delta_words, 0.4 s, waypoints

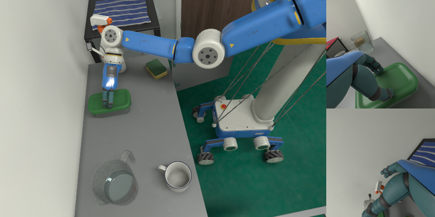R -37 229 853, -40 3 -92, -87 30 39, 96, tips 15 -12 123, 21 106 124, 4 106 125. L -254 569 444, -34 93 -11, -19 5 98, 52, tips 16 -13 124, 21 -81 126, 4 -81 125. Base. Camera 1452, -5 83 56, 100 6 0

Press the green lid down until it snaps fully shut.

R left 3 down 1 near 1 tipaway 0 L down 25 near 1 tipright 1 open 2t498502500i500500500m500499500 B500500500
